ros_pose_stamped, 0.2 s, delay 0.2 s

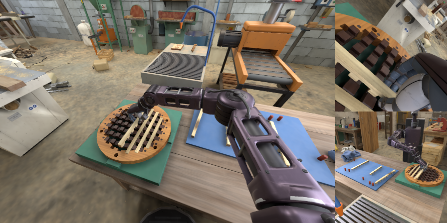R 512 158 96, 2 3 -100, 31 95 3, 12, tips 13 26 105, 20 51 105, 6 51 106, -9 36 47, -18 35 43. Base. Camera 133 1 534, 71 1 -70, 2 -100 0
pose: {position: {x: 0.5115, y: 0.1584, z: 0.0955}, orientation: {x: 0.156, y: 0.988, z: 0.016, w: 0.006}}
gripper: {position: 0.0119}
thumb: {thumb_x: 0.0125, thumb_y: 0.0265, thumb_z: 0.1046}
index: {index_x: 0.0200, index_y: 0.0511, index_z: 0.1047}
middle: {middle_x: 0.0057, middle_y: 0.0509, middle_z: 0.1057}
ring: {ring_x: -0.0087, ring_y: 0.0363, ring_z: 0.0472}
little: {little_x: -0.0183, little_y: 0.0347, little_z: 0.0426}
base: {forward: 0.0000, left: 0.0000, turn_left: 0.000}

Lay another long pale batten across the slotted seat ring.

pose: {position: {x: 0.5063, y: 0.1705, z: 0.0904}, orientation: {x: 0.141, y: 0.990, z: 0.015, w: 0.005}}
gripper: {position: 0.0000}
thumb: {thumb_x: 0.0125, thumb_y: 0.0375, thumb_z: 0.1016}
index: {index_x: 0.0190, index_y: 0.0481, index_z: 0.1037}
middle: {middle_x: 0.0052, middle_y: 0.0453, middle_z: 0.1035}
ring: {ring_x: -0.0090, ring_y: 0.0357, ring_z: 0.0469}
little: {little_x: -0.0179, little_y: 0.0347, little_z: 0.0426}
base: {forward: -0.0001, left: -0.0002, turn_left: 0.000}
